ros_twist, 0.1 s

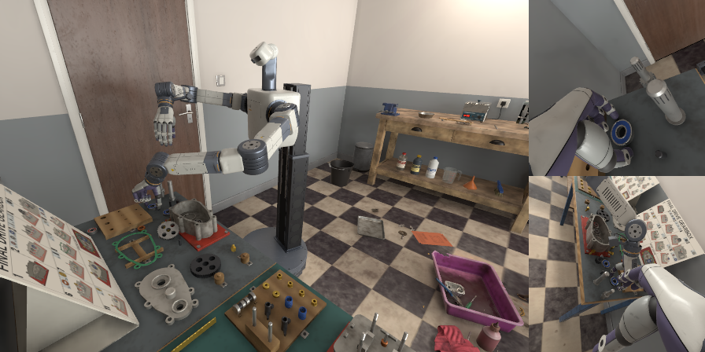R 539 33 1073, 0 0 -100, 27 96 0, 96, tips 15 -12 123, 21 106 124, 4 106 125, -13 107 122, -28 104 102. L 659 211 864, 0 0 -100, -62 79 0, 32, tips 15 -15 124, 15 -80 125, 7 -44 74, -10 -40 66, -21 -40 59. Base. Camera 621 1167 1379, -39 -82 -41, -91 42 1

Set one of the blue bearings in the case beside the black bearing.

right_twist: {linear: {x: 0.000, y: 0.000, z: 0.000}, angular: {x: 0.00, y: 0.00, z: 0.00}}
right_gripper: {position: 0.096}
right_thumb: {thumb_x: 0.000, thumb_y: 0.000, thumb_z: 0.000}
right_index: {index_x: 0.000, index_y: 0.000, index_z: 0.000}
right_middle: {middle_x: 0.000, middle_y: 0.000, middle_z: 0.000}
right_ring: {ring_x: 0.000, ring_y: 0.000, ring_z: 0.000}
right_little: {little_x: 0.000, little_y: 0.000, little_z: 0.000}
left_twist: {linear: {x: 0.000, y: 0.000, z: 0.000}, angular: {x: 0.00, y: 0.00, z: 0.00}}
left_gripper: {position: 0.024}
left_thumb: {thumb_x: 0.000, thumb_y: -0.031, thumb_z: 0.000}
left_index: {index_x: 0.000, index_y: 0.023, index_z: 0.000}
left_middle: {middle_x: 0.000, middle_y: 0.000, middle_z: 0.000}
left_ring: {ring_x: 0.000, ring_y: 0.000, ring_z: 0.000}
left_little: {little_x: 0.000, little_y: 0.000, little_z: 0.000}
cmd_vel: {linear: {x: 0.000, y: 0.000}, angular: {z: 0.00}}
